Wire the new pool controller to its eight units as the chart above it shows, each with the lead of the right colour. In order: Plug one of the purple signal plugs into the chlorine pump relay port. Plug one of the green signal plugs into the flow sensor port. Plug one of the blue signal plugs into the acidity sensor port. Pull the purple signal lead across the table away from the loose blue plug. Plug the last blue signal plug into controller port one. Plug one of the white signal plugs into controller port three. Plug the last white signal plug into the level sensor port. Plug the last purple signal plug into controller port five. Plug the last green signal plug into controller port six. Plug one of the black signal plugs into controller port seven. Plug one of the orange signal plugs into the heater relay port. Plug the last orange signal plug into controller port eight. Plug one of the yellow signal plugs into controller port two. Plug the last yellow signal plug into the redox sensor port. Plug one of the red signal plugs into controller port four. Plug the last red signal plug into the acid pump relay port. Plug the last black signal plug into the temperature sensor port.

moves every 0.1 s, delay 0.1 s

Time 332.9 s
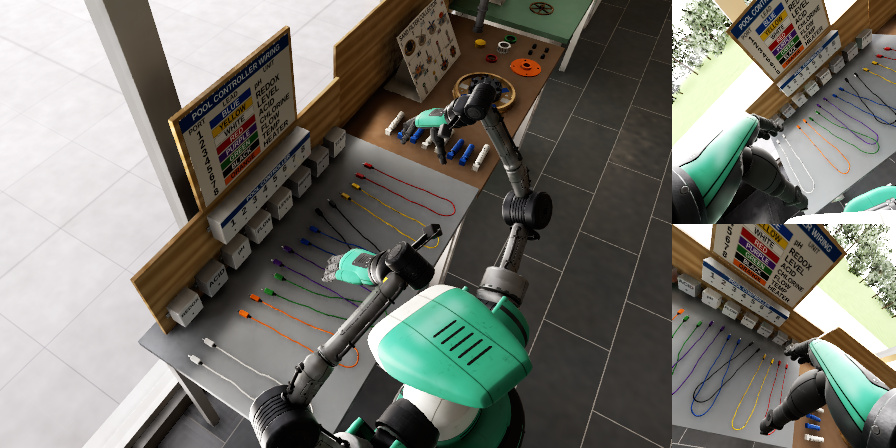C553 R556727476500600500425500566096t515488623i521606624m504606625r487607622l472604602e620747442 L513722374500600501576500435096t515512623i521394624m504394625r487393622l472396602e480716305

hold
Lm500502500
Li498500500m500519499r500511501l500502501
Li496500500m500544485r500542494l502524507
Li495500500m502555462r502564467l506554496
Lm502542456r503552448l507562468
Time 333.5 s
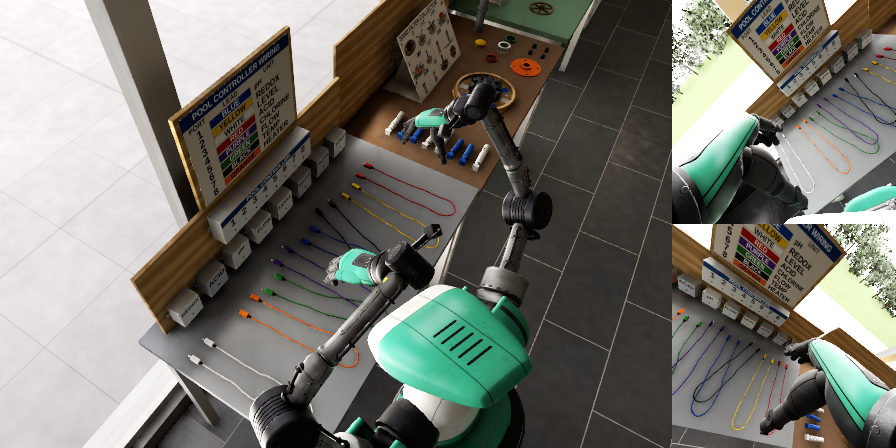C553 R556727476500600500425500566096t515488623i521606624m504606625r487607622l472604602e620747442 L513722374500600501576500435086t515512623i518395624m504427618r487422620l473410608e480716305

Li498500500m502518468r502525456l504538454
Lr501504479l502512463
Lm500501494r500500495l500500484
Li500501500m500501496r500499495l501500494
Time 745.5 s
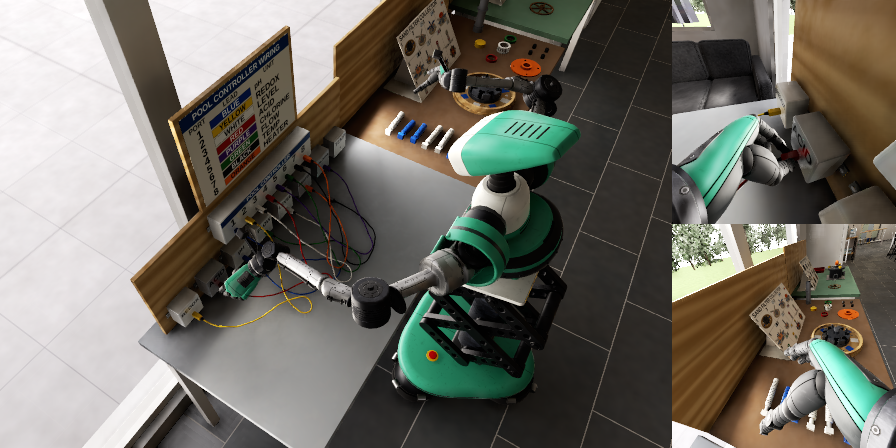C553 R578777613440571537553500585096t515488623i521606624m504606625r487607622l472604602e673770587 L417825435447579531552501585000t517463624i516441625m507455563r490457556l478458551e522771390

hold
hold
Lt503481493i504520492
Lt500501500i500501500
L500498500i499499500
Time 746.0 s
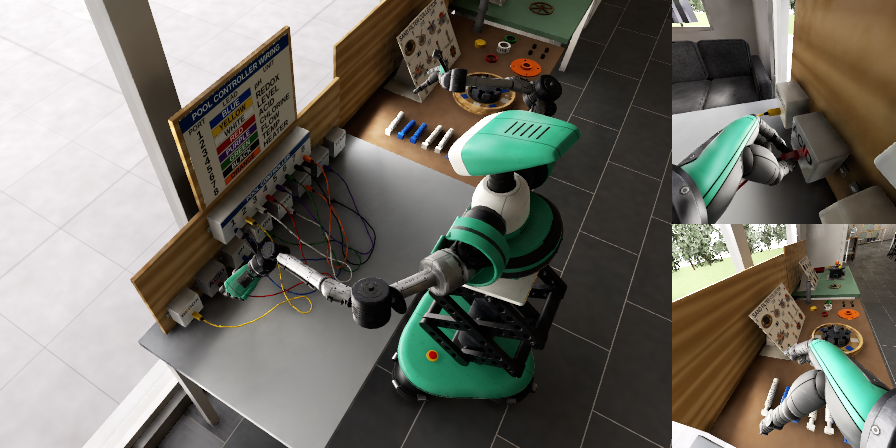C553 R578778613440571537553500585096t515488623i521606624m504606625r487607622l472604602e673770587 L417825435448579532553501585000t517463624i516441626m507455563r490457556l478458550e522771390

Lt499501500i498499500
Lt500501499i499499499
L501500500t500502499i499498499
Lt499508500i499494499m500500502r500501502l501502502
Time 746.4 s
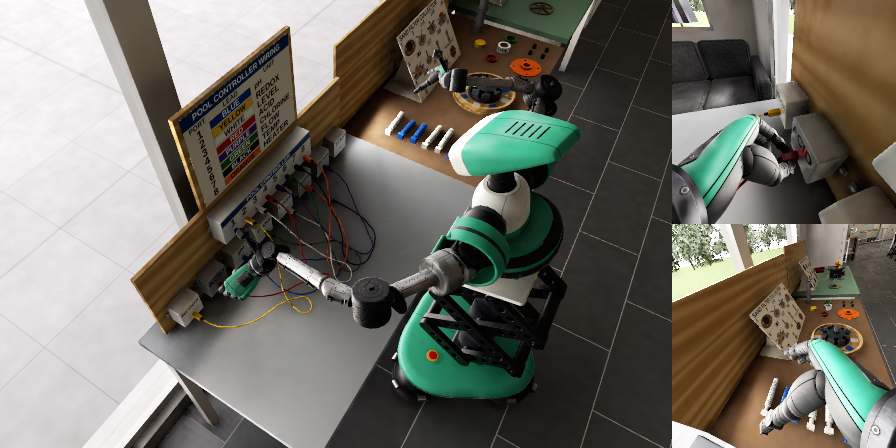C553 R578778613440571537553500585096t515488623i521606624m504606625r487607622l472604602e673770587 L417825435447579532553501585004t517466624i515438626m507455563r490457556l478458550e522771390

Lt499507501i500493500m500501507r500502506l501502505
Li500496500m500500505r500501505l500502504
Li500501500m500500503r500501503l501502504
L500499499m500501504r500500502l500501504
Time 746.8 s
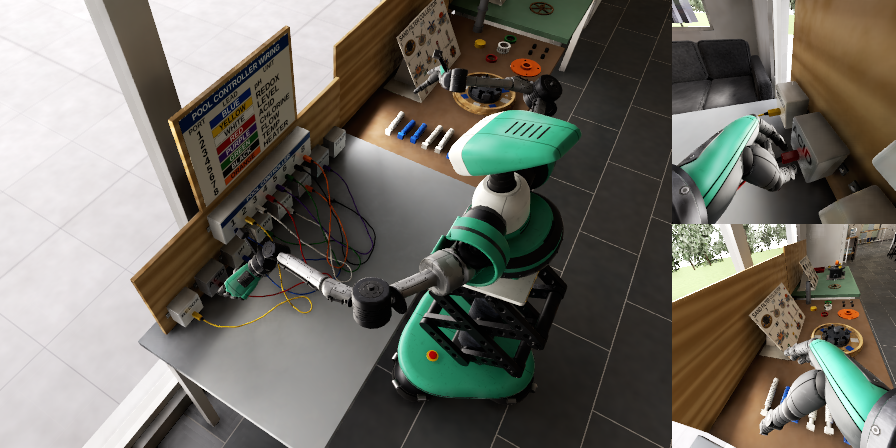C553 R578778613440571537553500585096t515488623i521606624m504606625r487607622l472604602e673770587 L417825435447579532553501585014t516473624i515431625m507456568r490459561l478460554e522771390

L503495498i500502500r500500502
L507490496m499501504r500500502l500499503
L514485492r500500502l501500502
L521480488m500499502r500500502
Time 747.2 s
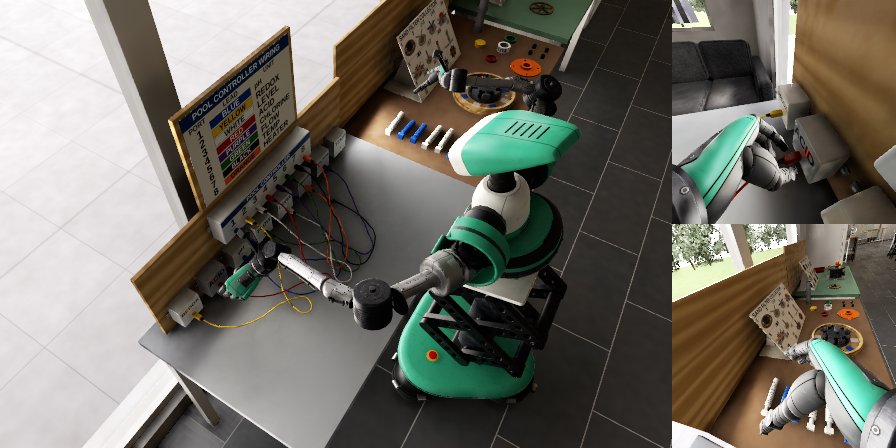C553 R578778613440571537553500585096t515488623i521606624m504606625r487607622l472604602e673770587 L418823434447579531552501585013t516473625i515433625m507457572r490459563l478461558e523771388

L530479483
L536480479r500501501
L534474480r500501501
L527464484501501499500
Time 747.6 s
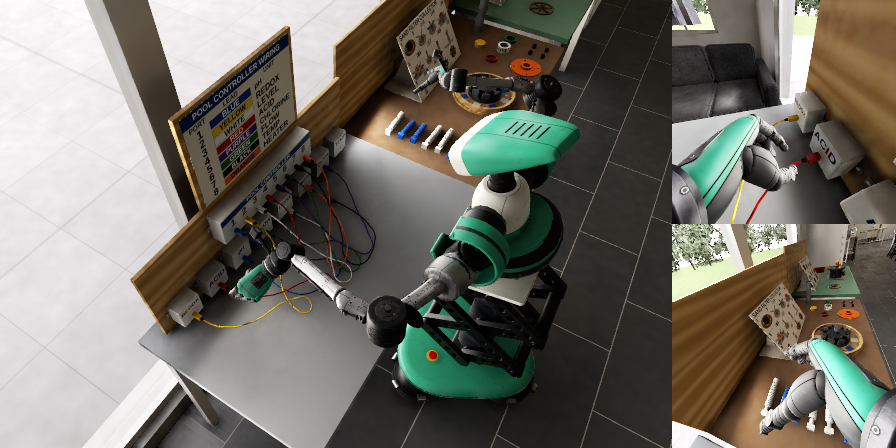C553 R578778613440571537553500585096t515488623i521606624m504606625r487607622l472604602e673770587 L430815427447579531552501585013t516473625i515433625m507456574r490459565l479461560e532772376

L521460487
L517462490
L513468492
L510474494
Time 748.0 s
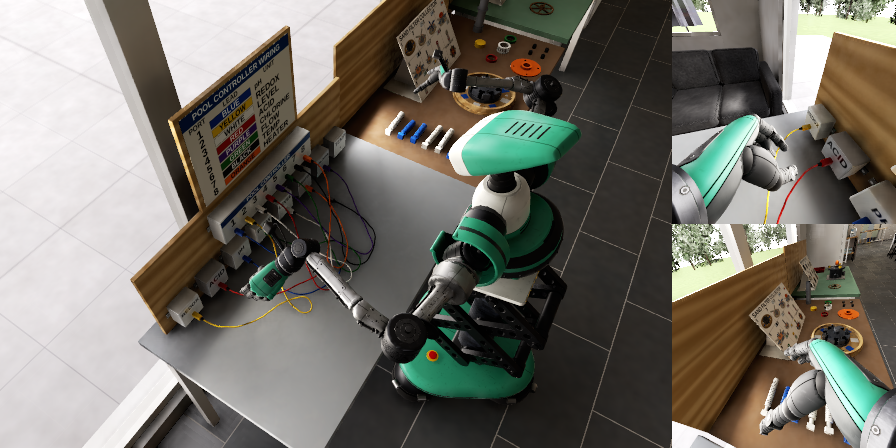C553 R578778613440571537553500585096t515488623i521606624m504606625r487607622l472604602e673770587 L440799421447579532552500585013t516473625i515434625m507456574r490460566l479461560e540775369

L507481495
L505487497
L503493499
hold
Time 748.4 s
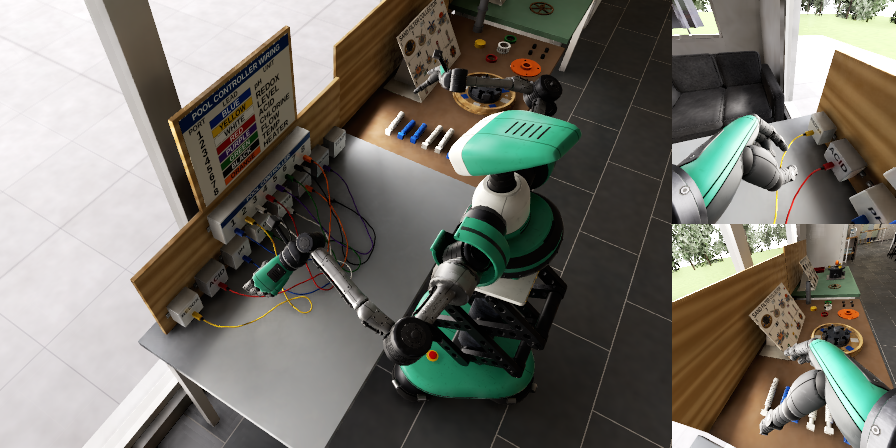C553 R578778613440571537553500585096t515488623i521606624m504606625r487607622l472604602e673770587 L443791419448579532552500585013t516473625i515434625m507456574r490460566l479461560e542775367

hold
hold
hold
L505500507t500498500i500501500
L512500517t499494500i500504500
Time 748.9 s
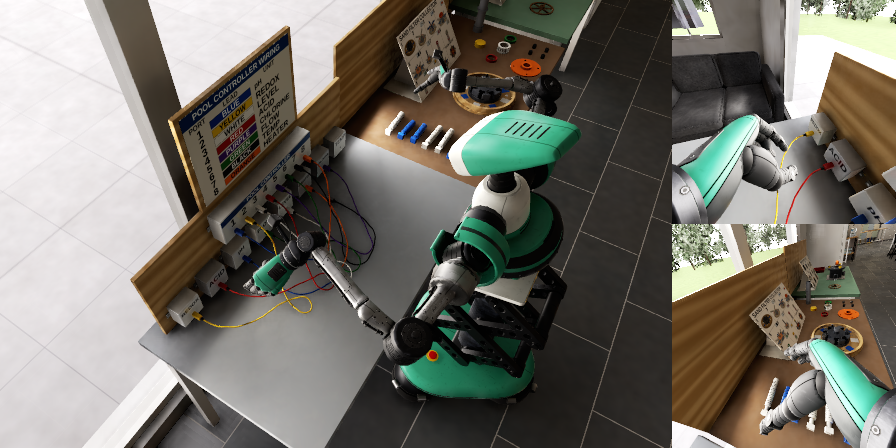C553 R578778613440571537553500585096t515488623i521606624m504606625r487607622l472604602e673770587 L444790419448579532552500585013t516473625i515434625m507456574r490460566l479461560e542775367

L520499529500500501500i500505500
L525499538t499495500i500505500
L528500543t500495500i500505500
L529500544500499501500t500495500i500505500e484486515
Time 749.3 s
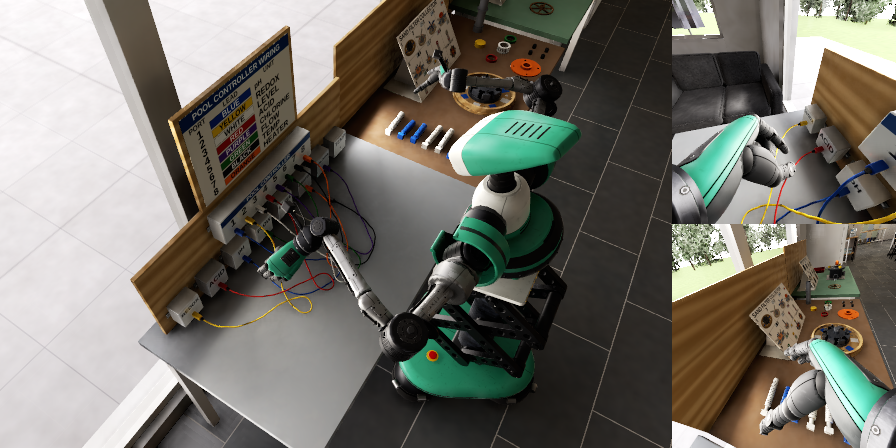C553 R578777613440571537553500585096t515488623i521606624m504606625r487607622l472604602e673770587 L452790432447578532552500585005t515467625i515439625m507456574r490460566l479461560e540773369

Re500501500 L529500544t500495500i500505500e483483518
L529499544t500495500i501505500e482480522
L529500543500500500500t500495500i501505500
L528499544500500501500t500495500i501505500
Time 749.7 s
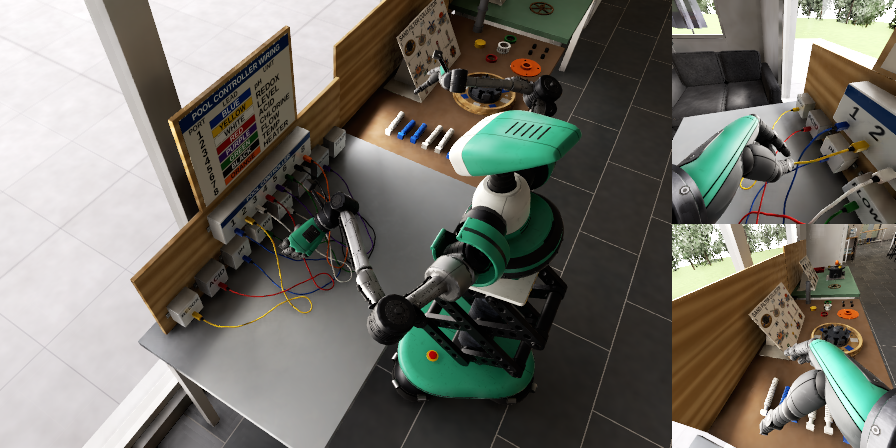C553 R579778613440571537553500585096t515488623i521606624m504606625r487607622l472604602e673770587 L465790452445577532552501586000t515461625i516444626m507456574r490460566l479461560e532767377

L529500544t501494498i501505498
L529499543501500501500t502482493i503517493m500500498r500500498l500499498
L529499543t503477490i504522490m500500497r500500497l501500497
L528500544t501487496i501512496m500500497l501500497e487477545
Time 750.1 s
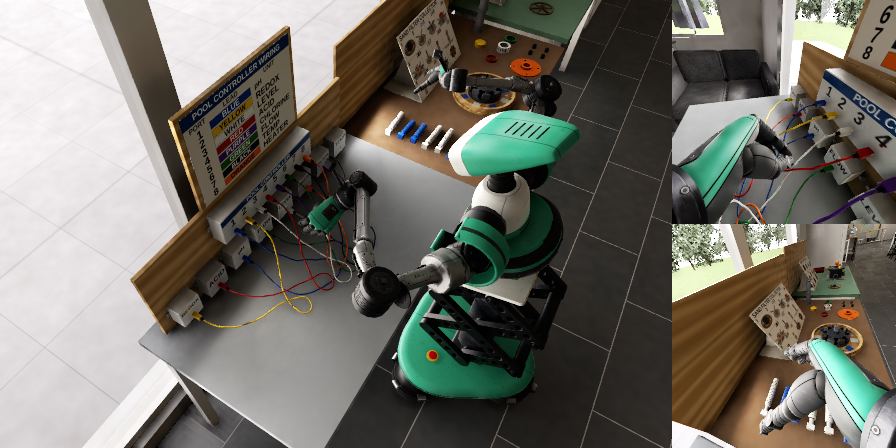C553 R578777613440571537553500585096t515488623i521606624m504606625r487607622l472604602e673771587 L475790468444576533551501586000t515458624i518447625m507456574r490460565l479461559e524759391

L528500545500499501500t501497499i499504499m500500497r500500497l501500497e493467549
L528498544t501497499i500503499m500500497r500500497e501461551
L528499543t501497498m500500497l500500498e508461551
L528498543501500501500m500500497r499499498l500499499e514462552
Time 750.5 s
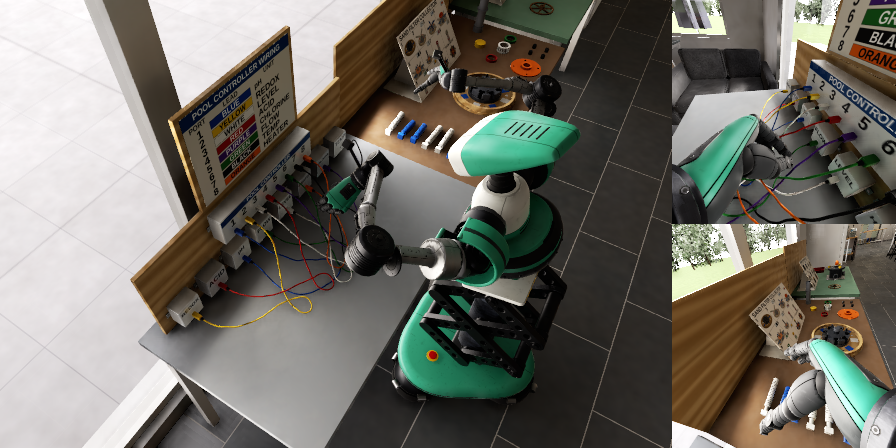C553 R578778613440571537553500585096t515488623i521606624m504606625r487607622l472604602e673771587 L489790490443575533551501586000t514458624i517447626m507456569r491460561l480461555e520747411

L528499543m500500499l499499499e517469553
L528500544501500501500i501503499r500499500e520475553
L527501544e519486551
L526504544500500501500l501500501e511502549
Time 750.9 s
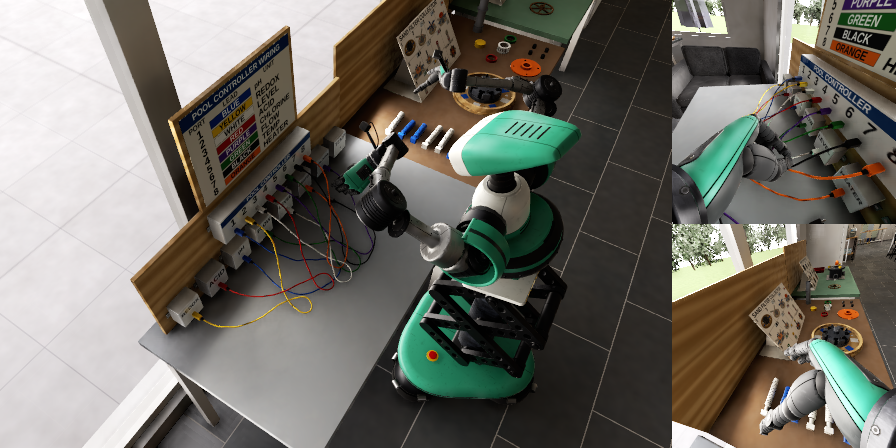C553 R578778613440571537553500585096t515488623i521606624m504606625r487607622l472604602e673770587 L501790509442574534550501586000t514458624i517447626m507456567r490459560l478460554e527733434

L521517541t501496499
L514530535501500501500
L504541524
L497547514
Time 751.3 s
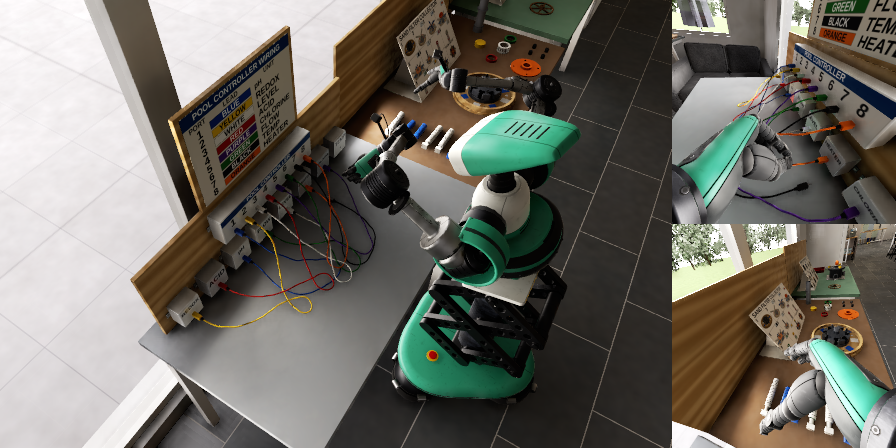C553 R578778613440571537553500585096t515488623i521606624m504606625r487607622l472604602e673770587 L509799526441573533550501587000t514458624i517447626m507456568r490459560l479460555e531737454

L492548507
L492544504
L494536502
L497529501
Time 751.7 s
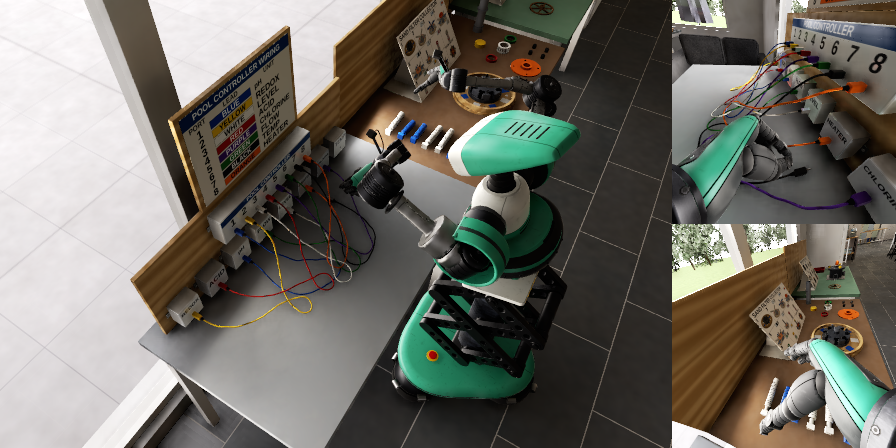C553 R578778613440571537553500585096t515488623i521606624m504606625r487607622l472604602e673771587 L506819529441573534550501587000t514458624i517447626m507456568r490459560l479460555e530747463

L499520500t501497499
L500513500
L500506500
hold
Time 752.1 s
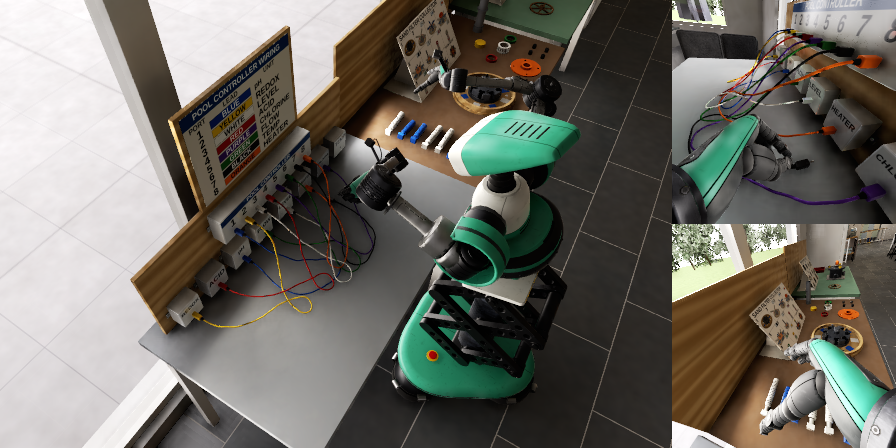C553 R578778613440571537553500585096t515488623i521606624m504606625r487607622l472604602e673771587 L506827530441573534550500587000t514458624i517447626m507456568r490459560l479460555e529753466

hold
L498502501m500500501
L494505503t501502499i500498500m500500502r500500501l500500501
L492506504t500510500i499490501m500500505r500500502l500500502
L492506503t500515500i498485500m500500506
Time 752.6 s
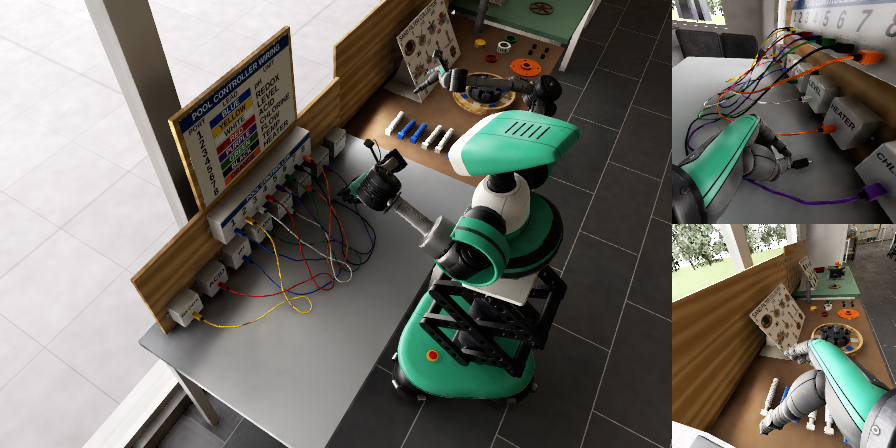C553 R578778613440571537553500585096t515488623i521606624m504606625r487607622l472604602e673771587 L505828530441573534550500587000t514459624i517447626m507456568r490459561l479460555e529754466

L493507503501501499500t500514501r500500502l500500502
L493507504t500508500r500500502e496509499
L492506504l500500502e495512499
L492507503r499500502e496512500
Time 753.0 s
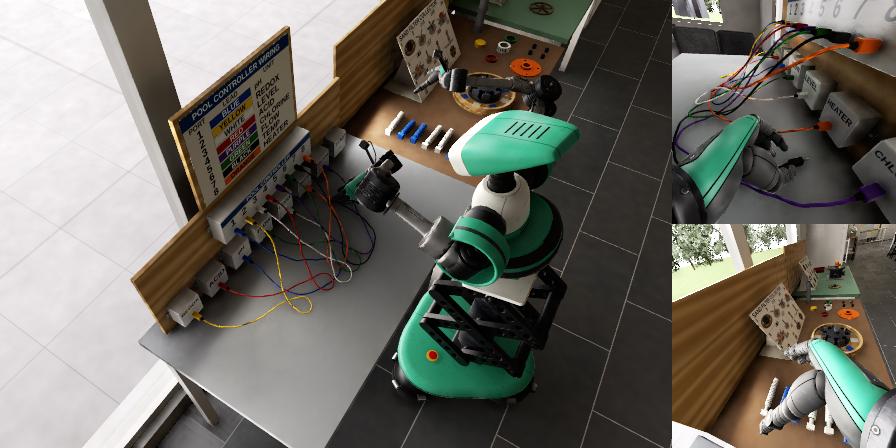C553 R578778613440571537553500585096t515488623i521606624m504606625r487607622l472604602e673771587 L501831532442573535551499586014t514474624i515433626m507456574r490459563l479460557e528756466

L493508503t501500500l500501501e498509501
L495509503
L497510502r500501501l500501501
L499511501t500499500
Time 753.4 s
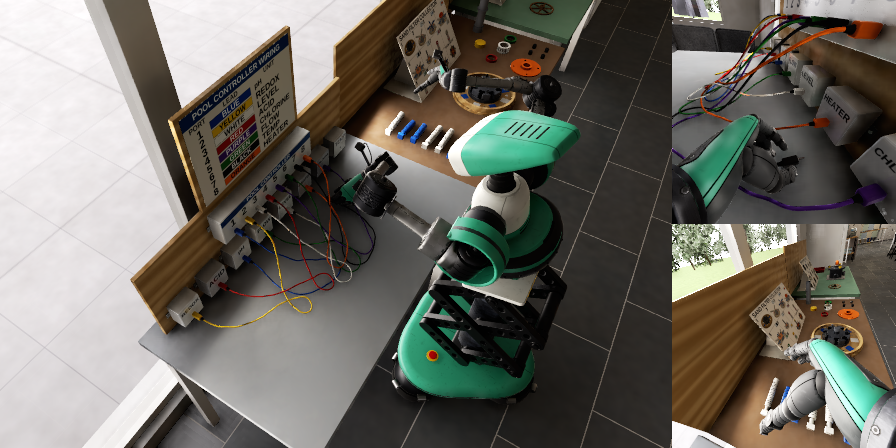C553 R578778613440571537553500585096t515488623i521606624m504606625r487607622l472604602e673771587 L498835533442574535551499586015t515474624i515432626m507456574r490459565l478461559e527761467

L500511500
L500508500e497511499
L500504500
hold
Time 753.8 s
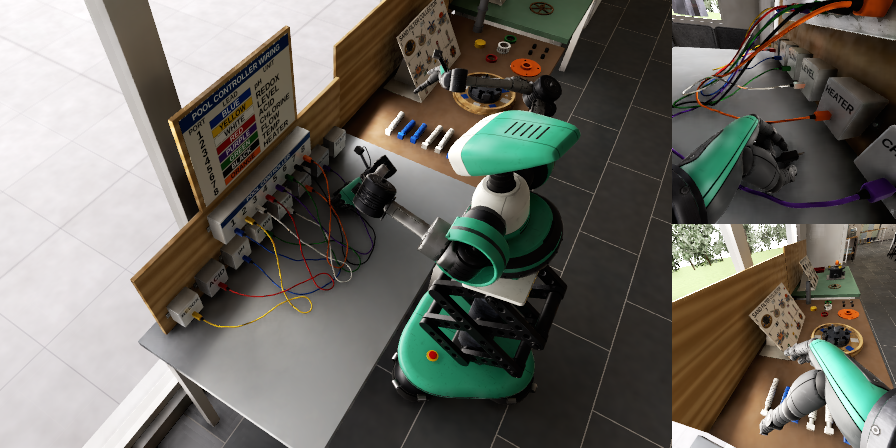C553 R578777613440571537553500585096t515488623i521606624m504606625r487607622l472604602e673771587 L498839534442573535551499586014t515473624i515432626m507456574r490460566l478461560e527764468

hold
L500501500t500499501
L500503500
Lt499498500i500505499
Lt500492498i501510498m500500497r500500498l501499498
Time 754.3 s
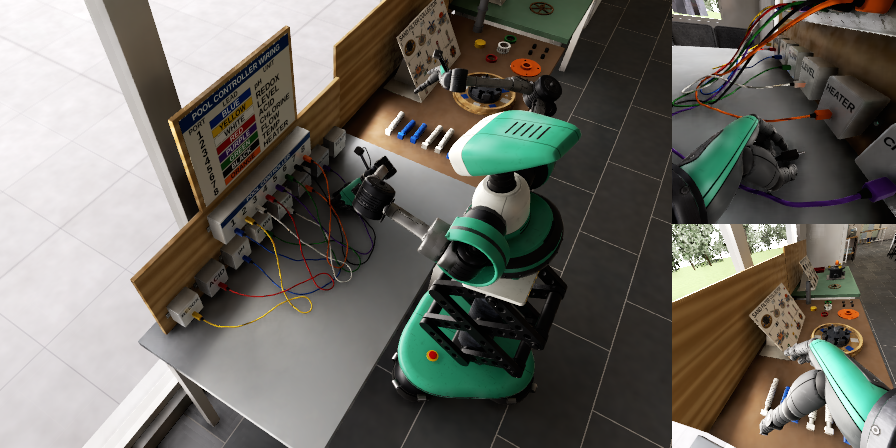C553 R579777613440571537553500585096t515488623i521606624m504606625r487607622l472604602e673771587 L498840534442573535551499586013t516472625i515432626m507456574r490460566l478461560e526765467

Li501510498r500500497
Lt499495499i501504499m500500497l501499497
Lt498500500i500501500m500500497r500500497
L500501499t498503501i499498501m500500497l500500498
L499500497t498498499i500503499r500499499
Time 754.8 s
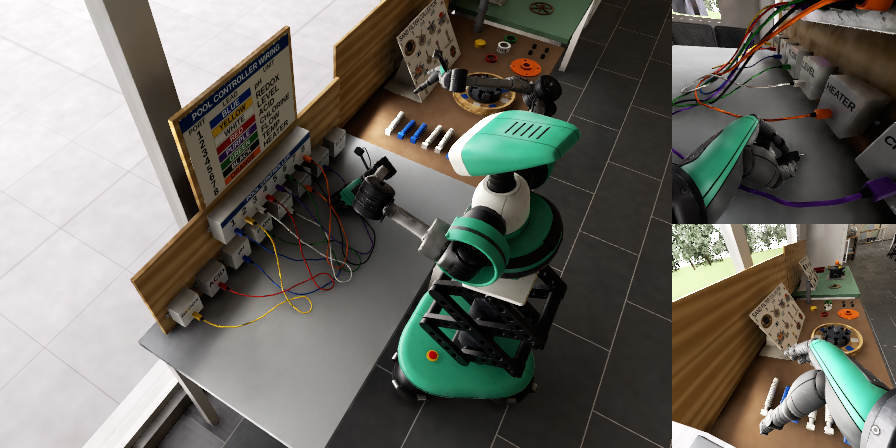C553 R579778613440571537553500585096t515488623i521606624m504606625r487607622l472604602e673771587 L498840534442573535551499586004t517467623i516440624m507456571r490460563l479460557e526766468

L498498495t499492498i501508498m500500498r500499498l500500498
Lt500488496i502511496m500500497r500499497l500499498
L499499498t500494498i501506498l501499498
Lt500497500i500503500m500500497r500499497l500499498
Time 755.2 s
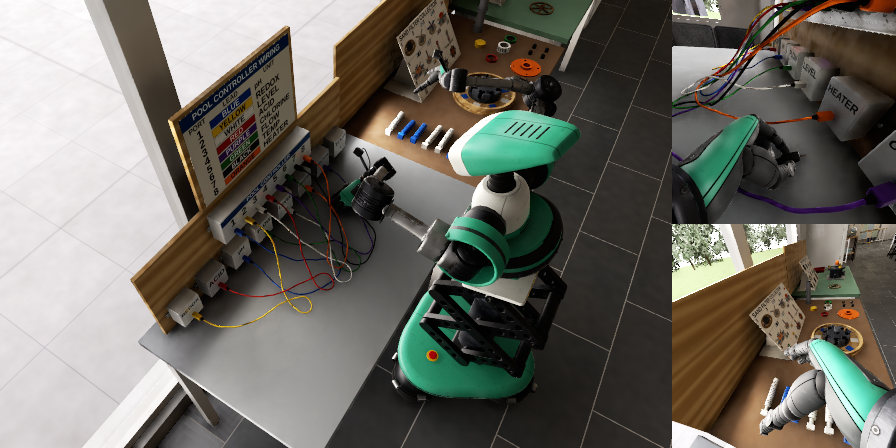C553 R578778613440571537553500585096t515488623i521606624m504606625r487607622l472604602e673771587 L497840532442573535551499586003t516466623i516442624m507456568r490459560l478460555e526765466

Ll500499498
Li500503499
Lt501495499i501506498
hold
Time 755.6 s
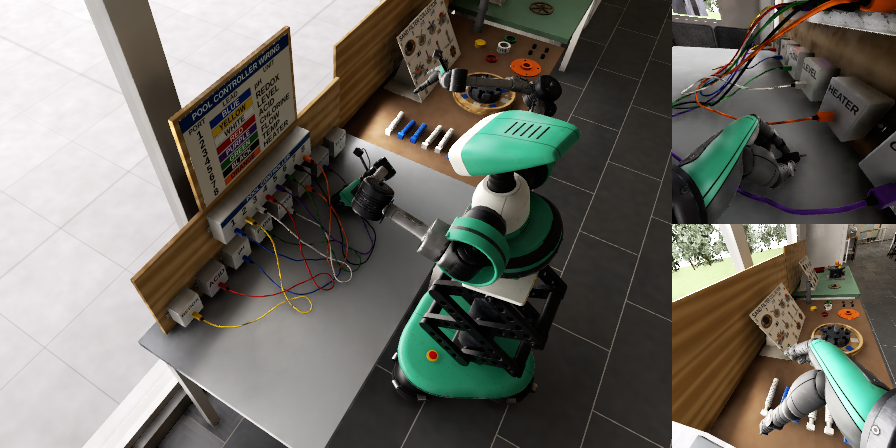C553 R578777613440571537553500585096t515488623i521606624m504606625r487607622l472604602e673771587 L497840532442573535551499586003t516467624i516441625m507456565r490458557l478458552e526765466

hold
L501489500
L501477500
L500470500
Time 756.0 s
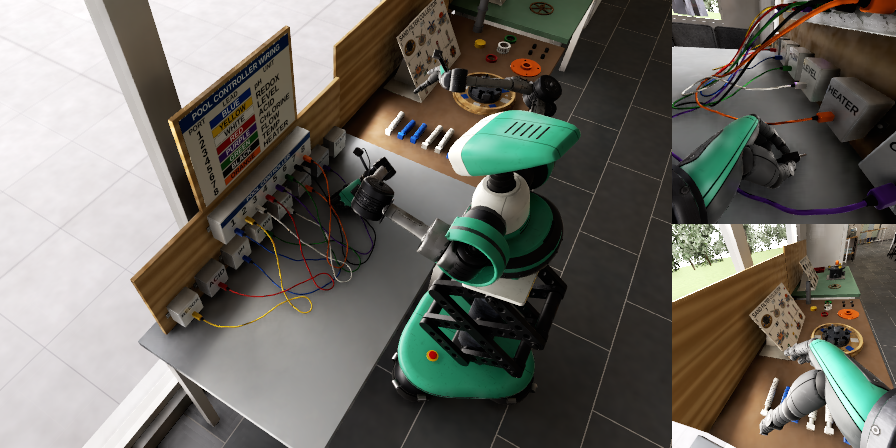C553 R578778613440571537553500585096t515488623i521606624m504606625r487607622l472604602e673771587 L497838532442573535551499586003t516467624i516442625m507456565r490458557l478458552e525764466

L500471500
L500477500
L500484500
L500492500
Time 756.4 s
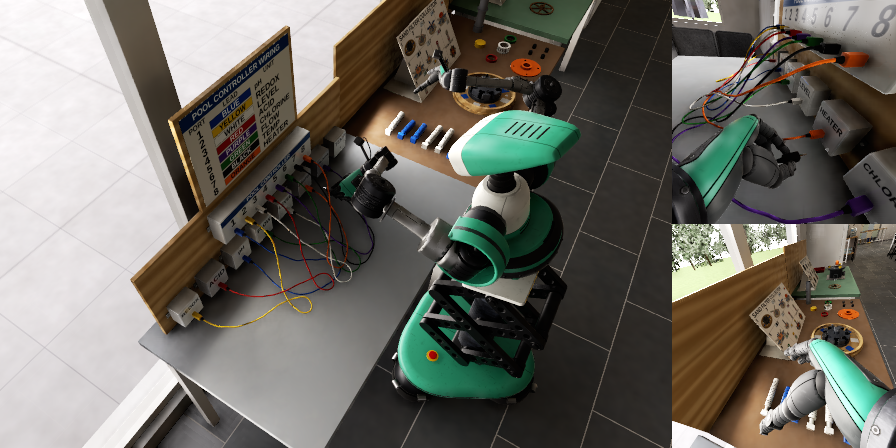C553 R578777613440571537553500585096t515488623i521606624m504606625r487607622l472604602e673771587 L497826532442573535551499586003t516467624i516442625m507456565r490458557l478458552e525758463

hold
hold
L500491500
L502482500501500500500
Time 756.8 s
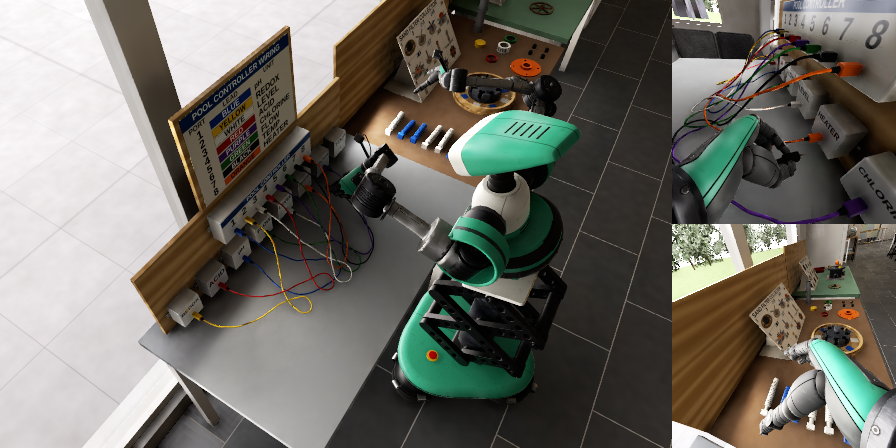C553 R578778613440571537553500585096t515488623i521606624m504606625r487607622l472604602e673771587 L497825532442573535551499586003t516467624i516442625m507456565r490458557l478458552e525757463

L510476506504500497500
L519477514508500495500
L528487522511499493500
L533498527514500491500
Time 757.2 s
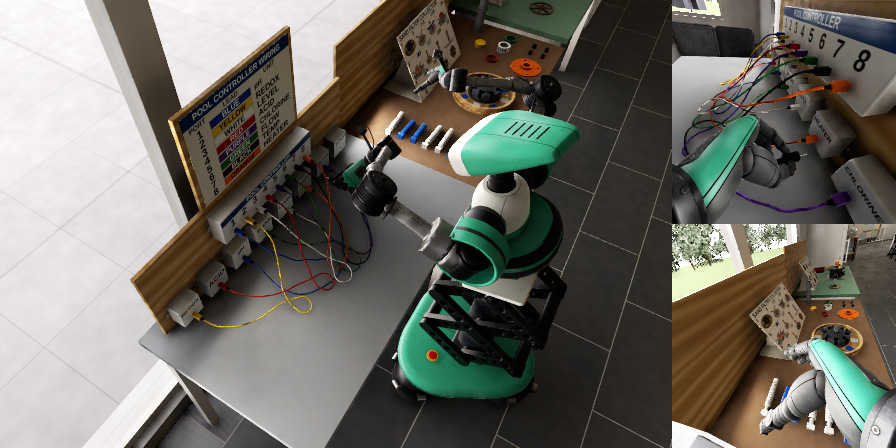C553 R578777613440571537553500585096t515488623i521606624m504606625r487607622l472604602e673771587 L501816535444573539551492586003t516467624i516442625m507456565r490458557l478458552e526753461

L535503529515500491500t501493498
L535503528515500491500r500499500
L536504529515500491500t501494499i500505499m499499499
L533506530515500491500i500506499
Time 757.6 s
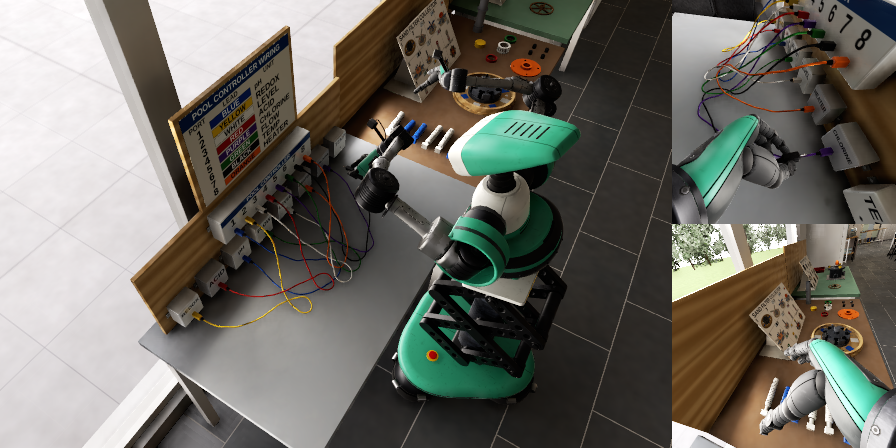C553 R578778613440571537553500585096t515488623i521606624m504606625r487607622l472604602e673771587 L516816548454570554547468582003t517466624i516441625m507456565r490458557l478458552e528755466

L525512535514501491500t501495499i501506499r500500499e506519516
L514517540512501492500t501494498i501508498e505534517
L500519540509501495500t501492498i501509497l500500499e506541517
L487516537506501497500t501490497i501510496m500500499e508538515
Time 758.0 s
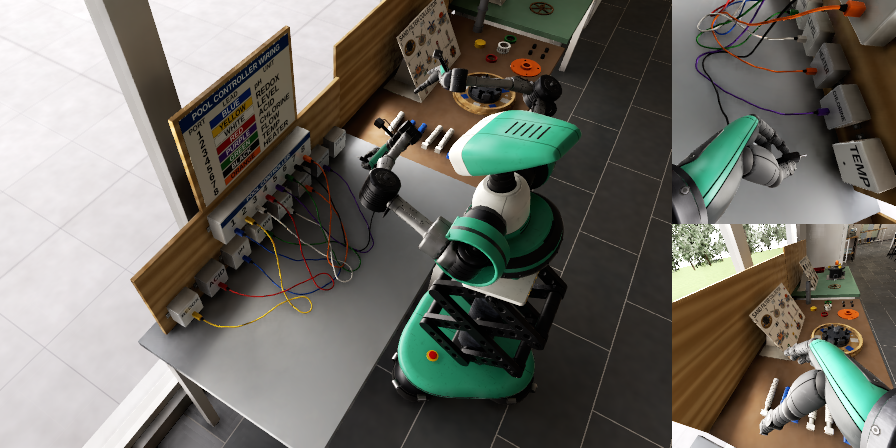C553 R579777613440571537553500585096t515488623i521606624m504606625r487607622l472604602e673770587 L527820563462564567542447574003t517466624i516441625m506455564r490458557l478458552e531764473

L479510529t502488496i502512495e508531511
L476504520502500500500t502487495i502513495r500499499e507520508
L479501513t501486495
L484500509
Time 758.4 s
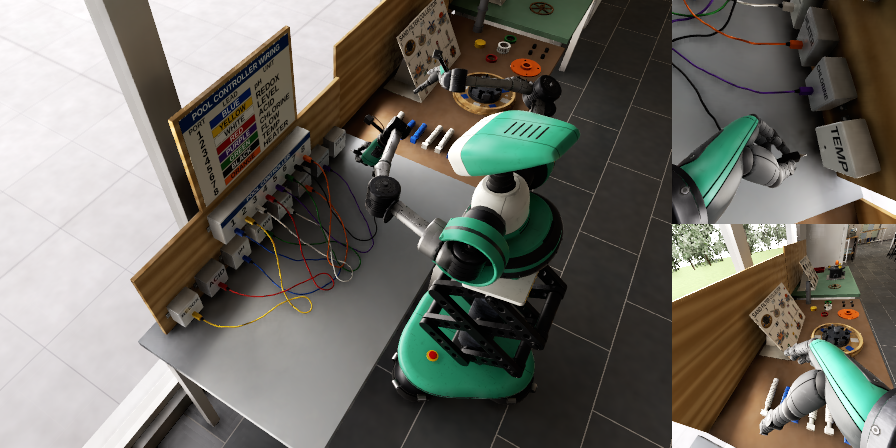C553 R578778614440571537553500585096t515488623i521606624m504606625r487607622l472604602e673771587 L520825575464562570540442571002t517466624i516442625m506455563r490457556l478458551e534777479

L490499505
L494499503t501492498i501509497
L497499501t501496499i501505499
L498500501m500500501r499500501
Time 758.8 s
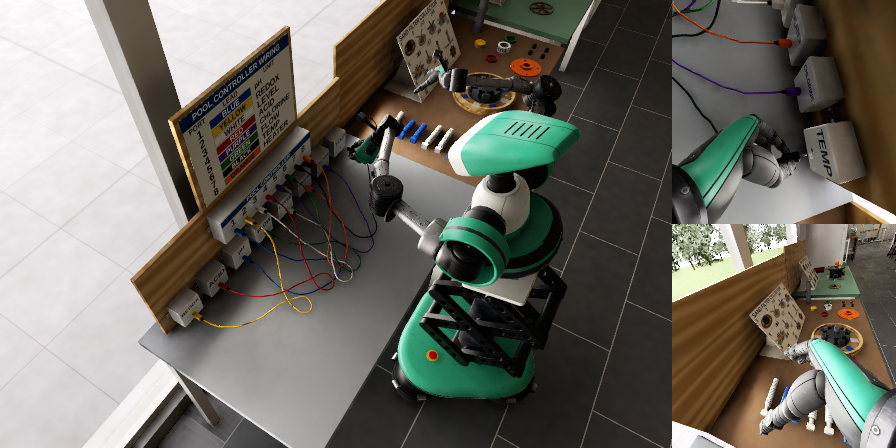C553 R578778613440571537553500585096t515488623i521606624m504606625r487607622l472604602e673771587 L515825578464561571540442571002t517466624i516442625m506455563r490457556l478458551e536778480

Ll501500501
hold
hold
L498500499500501499500
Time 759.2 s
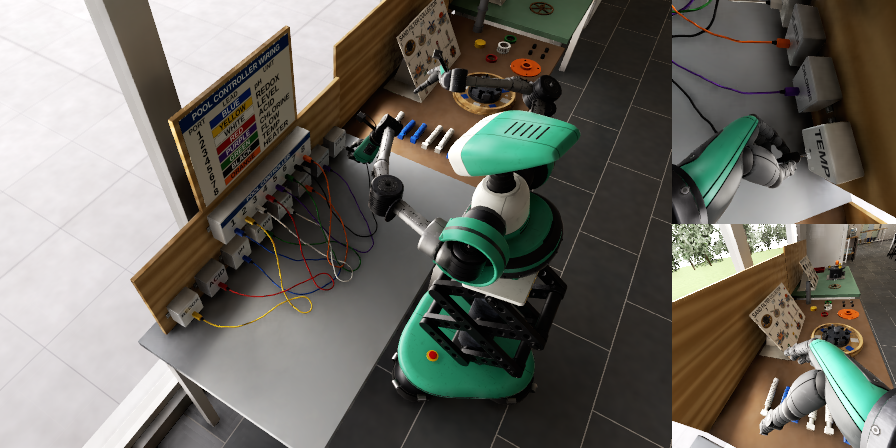C553 R578778613440571537553500585096t515488623i521606624m504606625r487607622l472604602e673771587 L515825579464561571540442571003t517466624i516441625m506455564r489457557l478458552e536778480

L495501499
L494502499500500499500
L495503500
L496502501
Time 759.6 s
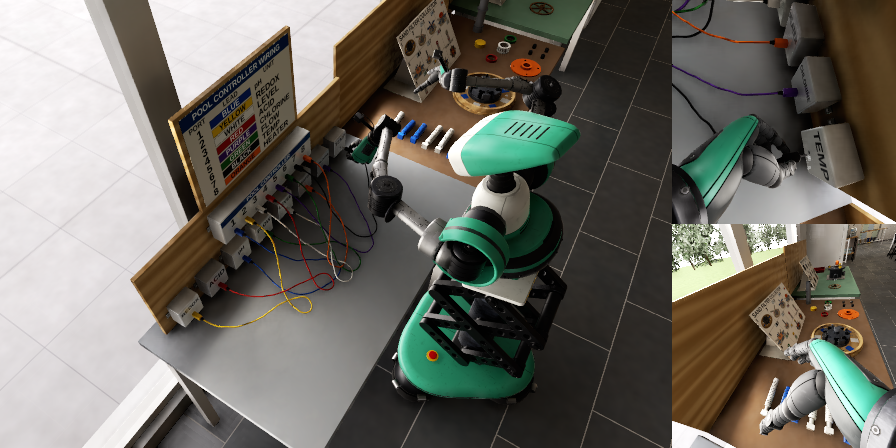C553 R578778613440571537553500585096t515488623i521606624m504606625r487607622l472604602e673771587 L513826578465561571540442571003t517466624i516441625m506455564r489457557l478458552e536778480

L497500502
L496499502
L497499502
L496499503500499499500
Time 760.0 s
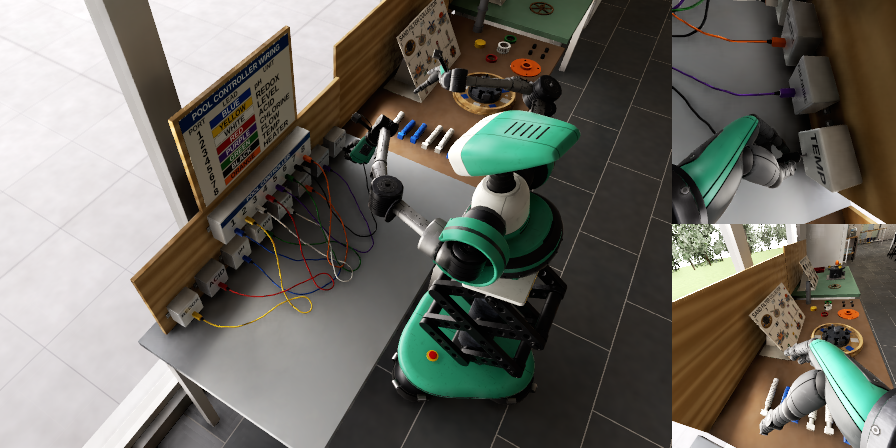C553 R578778613440571537553500585096t515488623i521606624m504606625r487607622l472604602e673771587 L512827579465561571540442571003t517466624i516441625m506455564r489457557l478458552e536778480

L496499504
Lt501495499i501507498r500501500
Lm500500501
hold
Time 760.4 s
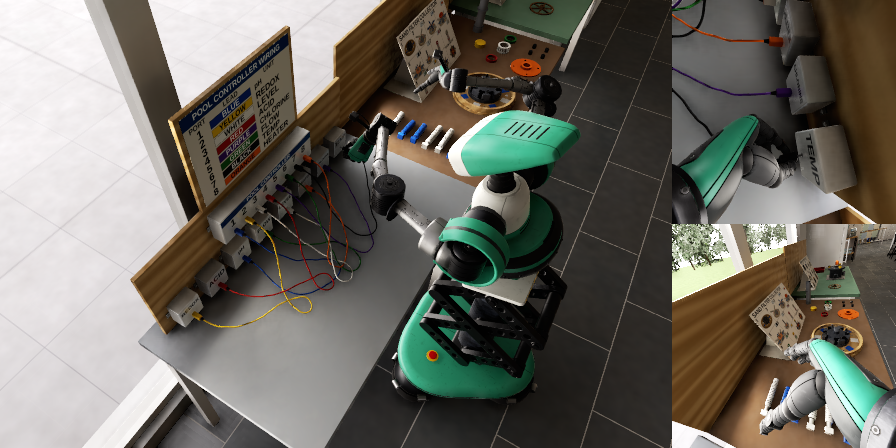C553 R579778613440571537553500585096t515488623i521606624m504606625r487607622l472604602e673771587 L510826580465562570539441571003t517466624i516441625m506455564r489457557l478458552e538778482

hold
Li501506498
Lt501493498i501507497m500500499
L499500501t501489496i501512495
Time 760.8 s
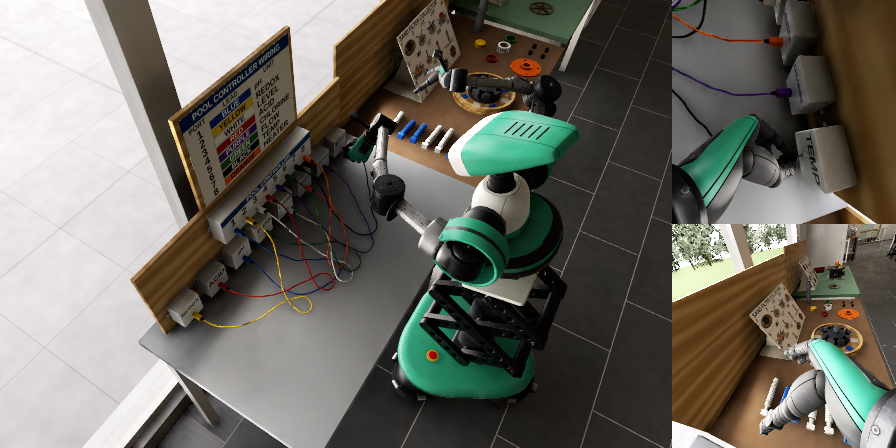C553 R578777613440571537553500585096t515488623i521606624m504606625r487607622l472604602e673771587 L510826580465562570539441571003t517466624i516442625m506455564r490458557l478458552e538778482

L496500502500499500500t502480492i503520491m500501500
L495500503t503476490i505523489m501500500
L494499505499498499500t504473489i506527487r500499499l500500499
L494499507499498499500t505470486i507530484m500499499
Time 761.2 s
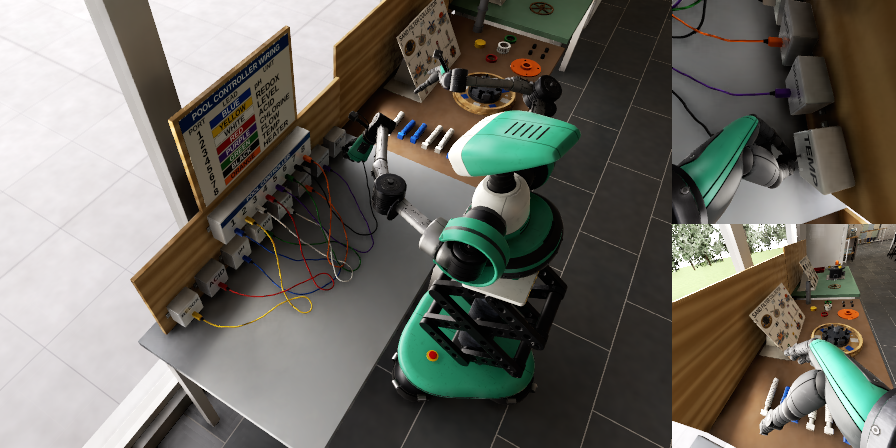C553 R579777613440571537553500585096t515488623i521606624m504606625r487607622l472604602e673771587 L509826580464562570538441571001t516465623i516442625m506456564r490458557l478458552e539778483

L496499507499498499500t505467484i507533481
L495499507500498499500t506468484i508535480
L495500507
L494501506t505469483i508535480
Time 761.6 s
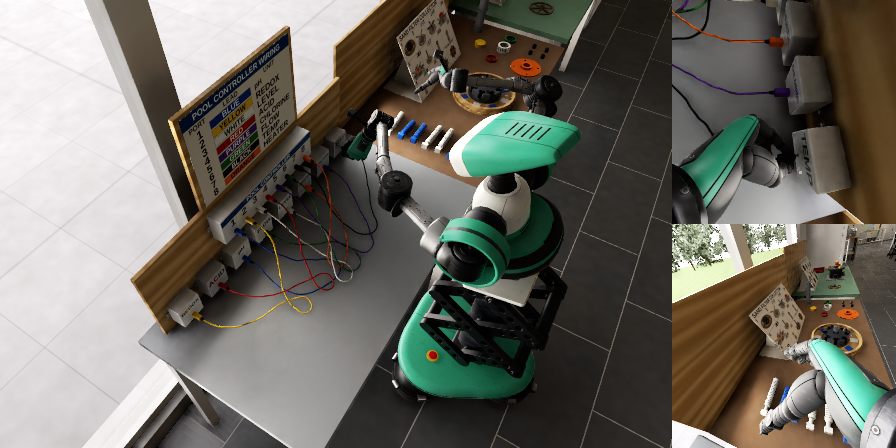C553 R579777613440571537553500585096t515488623i521606624m504606625r487607622l472604602e673771587 L509826581464564567534442574000t515463623i516441625m507455563r490457556l478458551e543778486

L494501505
L494501504
hold
hold
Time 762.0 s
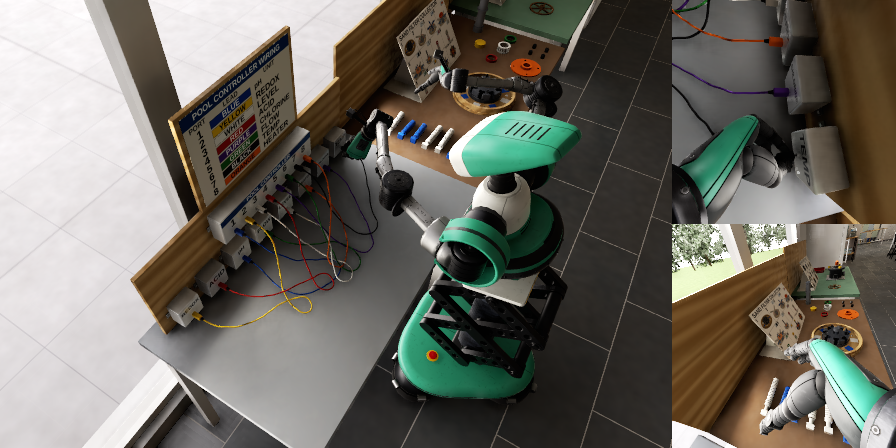C553 R579777613440571537553500585096t515488623i521606624m504606625r487607622l472604602e673771587 L508826582464564567534442574000t514461622i515439625m507455563r490457556l478458551e544779486

hold
L495501501502503502500
L495502498503505504500
L496502497502504503500
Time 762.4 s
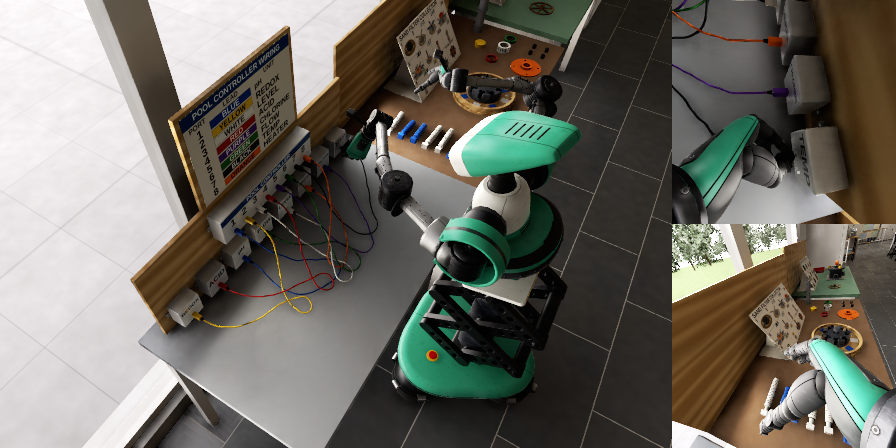C553 R579777613440571537553500585096t515488623i521606624m504606625r487607622l472604602e673771587 L508826582464564568535442574000t514461622i515439625m507455563r490457556l478458551e542779485

L498501498
hold
hold
hold
